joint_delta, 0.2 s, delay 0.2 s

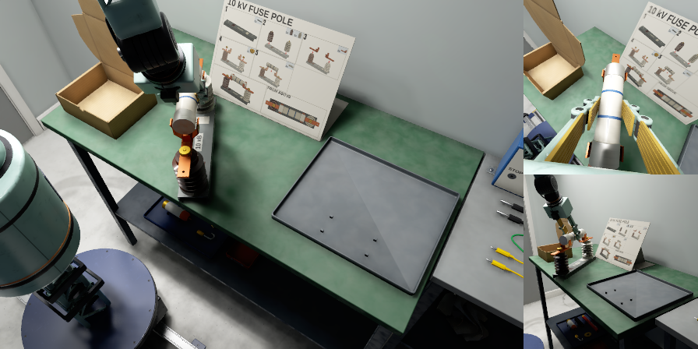R joints 51 28 143 81 33 16, 473 -261 206, 44 30 -84, 56 -83 0, 54. Torso joints 231. Base. Camera -73 -871 918, 49 35 -80, 55 -83 -3

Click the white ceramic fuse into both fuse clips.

R503531506555499432486 B500500500
